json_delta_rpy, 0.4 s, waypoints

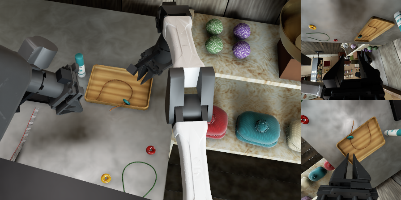R 515 -62 103, -5 23 -97, 55 82 17, 13. L 353 69 162, 38 -64 -67, 87 49 3, 41. Camera -99 -191 983, 53 8 -84, 25 -97 6

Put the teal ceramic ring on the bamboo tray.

{"done": true}
